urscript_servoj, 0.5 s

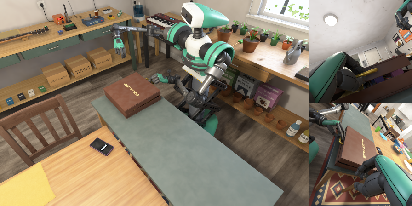R joints 59 77 -31 84 120 -94 -69, 470 -406 977, 2 8 -100, 22 97 9, 14, tips 15 32 124, 23 61 126, 6 62 125, -10 40 66, -21 39 59. L joints 57 11 -109 109 -62 -97 107, 390 -134 855, 86 -33 -39, -43 -6 -90, 0, tips 16 -40 123, 23 -51 125, 5 -46 122, -10 -43 56, -22 -42 51. Torso joints 194. Base. Camera 935 900 1717, -36 -64 -68, -85 52 -4
servoj([1.0325, 1.3413, -0.5395, 1.4645, 2.0870, -1.6372, -1.2033]) # right
rq_move(217) # right
set_thumb([0.015, 0.032, 0.124]) # right
set_index([0.023, 0.061, 0.126]) # right
set_middle([0.006, 0.062, 0.125]) # right
set_ring([-0.010, 0.040, 0.066]) # right
set_little([-0.021, 0.039, 0.059]) # right
servoj([0.9997, 0.1920, -1.9104, 1.8979, -1.0898, -1.6917, 1.8707]) # left
rq_move(255) # left
set_thumb([0.016, -0.040, 0.123]) # left
set_index([0.023, -0.051, 0.125]) # left
set_middle([0.005, -0.046, 0.122]) # left
set_ring([-0.010, -0.043, 0.056]) # left
set_little([-0.022, -0.042, 0.051]) # left
set_torso([0.194])
set_base([0.000, 0.000, 0.0000])

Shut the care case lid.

servoj([1.0315, 1.3419, -0.5394, 1.4627, 2.0879, -1.6375, -1.2054]) # right
set_index([0.023, 0.062, 0.126]) # right
set_middle([0.006, 0.062, 0.126]) # right
servoj([0.9223, 0.2111, -1.8652, 1.8696, -1.1618, -1.6248, 1.8604]) # left
set_thumb([0.020, -0.054, 0.118]) # left
set_index([0.021, -0.041, 0.122]) # left
set_middle([0.005, -0.043, 0.121]) # left
set_ring([-0.010, -0.042, 0.056]) # left
set_little([-0.021, -0.041, 0.051]) # left
set_base([0.000, 0.000, 0.0003])
